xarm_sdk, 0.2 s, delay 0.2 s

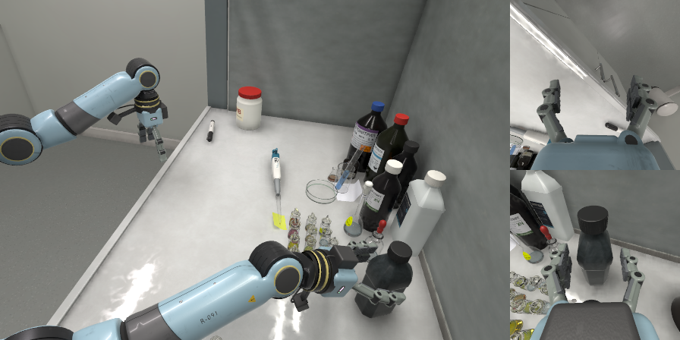R 795 -410 104, 88 -32 -34, -34 -94 0, 81. L 606 245 61, 1 1 -100, -1 100 1, 104. Camera 382 -545 579, 49 64 -59, 82 -57 6
right.set_servo_cartesian([794.7, -410.4, 103.7, 179.6, -69.8, -19.5])
right.set_gripper_position(662)
left.set_servo_cartesian([606.4, 245.0, 60.7, 179.5, 0.4, -179.5])
left.set_gripper_position(850)

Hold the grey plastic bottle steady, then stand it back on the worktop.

right.set_servo_cartesian([822.1, -419.6, 91.5, 179.8, -69.8, -19.6])
left.set_servo_cartesian([606.2, 245.1, 60.5, 179.5, 0.3, -179.5])
